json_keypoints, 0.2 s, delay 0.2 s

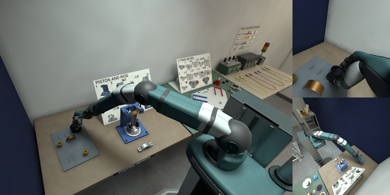R 469 -642 55, 38 2 -92, 6 -100 0, 27, tips 15 25 124, 20 66 125, 4 67 125. Base. Camera 547 139 856, -47 -64 -61, -84 53 10
{"arm": {"points": [423.0, -644.1, 166.2, 467.4, -618.4, 55.2, 470.2, -665.1, 55.3], "thumb": [15.0, 25.1, 124.2], "index": [20.4, 66.5, 125.5], "middle": [3.9, 67.2, 125.0]}, "base": [0.0, 0.0, 0.000]}

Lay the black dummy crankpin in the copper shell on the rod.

{"arm": {"points": [410.3, -637.1, 202.9, 454.0, -618.7, 91.5, 455.9, -650.8, 91.5], "thumb": [16.5, 43.8, 119.2], "index": [20.0, 53.9, 122.1], "middle": [4.1, 60.6, 122.9]}, "base": [-0.1, 0.0, 0.000]}
